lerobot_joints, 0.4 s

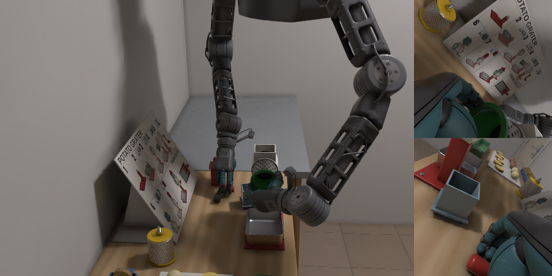R joints -6 25 -67 84 -22 -24 40, 196 -4 17, 0 3 -100, 67 74 3, 42, tips 15 18 124, 24 76 125, 6 76 125, -10 40 66. L joints -11 38 -14 63 116 -86 -16, 242 285 180, -56 -83 0, -72 48 50, 70, tips 15 -8 125, 21 -92 126, 3 -94 126, -12 -88 122. Torso joints 700. Base. Camera 856 1195 749, -41 -83 -37, -89 45 -5
{"right_j1.pos": -5.6, "right_j2.pos": 24.8, "right_j3.pos": -67.0, "right_j4.pos": 83.8, "right_j5.pos": -21.9, "right_j6.pos": -23.9, "right_j7.pos": 40.2, "right_grip.pos": 44, "right_thumb_x.pos": 15.2, "right_thumb_y.pos": 18.3, "right_thumb_z.pos": 124.5, "right_index_x.pos": 23.7, "right_index_y.pos": 75.6, "right_index_z.pos": 125.1, "right_middle_x.pos": 6.5, "right_middle_y.pos": 75.7, "right_middle_z.pos": 125.4, "right_ring_x.pos": -9.9, "right_ring_y.pos": 40.3, "right_ring_z.pos": 66.0, "left_j1.pos": -10.8, "left_j2.pos": 38.0, "left_j3.pos": -13.9, "left_j4.pos": 62.9, "left_j5.pos": 115.9, "left_j6.pos": -85.7, "left_j7.pos": -16.0, "left_grip.pos": 73, "left_thumb_x.pos": 15.3, "left_thumb_y.pos": -7.9, "left_thumb_z.pos": 124.7, "left_index_x.pos": 20.6, "left_index_y.pos": -92.4, "left_index_z.pos": 125.6, "left_middle_x.pos": 3.4, "left_middle_y.pos": -93.5, "left_middle_z.pos": 125.6, "left_ring_x.pos": -12.3, "left_ring_y.pos": -87.6, "left_ring_z.pos": 121.7, "t1.pos": 700.3, "forward.pos": 0.0, "left.pos": 0.0, "turn_left.pos": 0.0}

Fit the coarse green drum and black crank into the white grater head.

{"right_j1.pos": -5.6, "right_j2.pos": 24.8, "right_j3.pos": -67.0, "right_j4.pos": 83.8, "right_j5.pos": -21.9, "right_j6.pos": -23.9, "right_j7.pos": 40.2, "right_grip.pos": 37, "right_thumb_x.pos": 15.2, "right_thumb_y.pos": 24.3, "right_thumb_z.pos": 124.5, "right_index_x.pos": 23.7, "right_index_y.pos": 71.6, "right_index_z.pos": 125.1, "right_middle_x.pos": 6.5, "right_middle_y.pos": 70.7, "right_middle_z.pos": 125.4, "right_ring_x.pos": -9.9, "right_ring_y.pos": 40.3, "right_ring_z.pos": 66.1, "left_j1.pos": -11.1, "left_j2.pos": 38.1, "left_j3.pos": -13.7, "left_j4.pos": 63.4, "left_j5.pos": 115.9, "left_j6.pos": -85.3, "left_j7.pos": -16.0, "left_grip.pos": 57, "left_thumb_x.pos": 15.9, "left_thumb_y.pos": -44.1, "left_thumb_z.pos": 117.7, "left_index_x.pos": 20.2, "left_index_y.pos": -71.6, "left_index_z.pos": 125.2, "left_middle_x.pos": 3.9, "left_middle_y.pos": -81.6, "left_middle_z.pos": 125.1, "left_ring_x.pos": -11.0, "left_ring_y.pos": -81.9, "left_ring_z.pos": 121.7, "t1.pos": 700.2, "forward.pos": -0.1, "left.pos": 0.0, "turn_left.pos": 0.0}
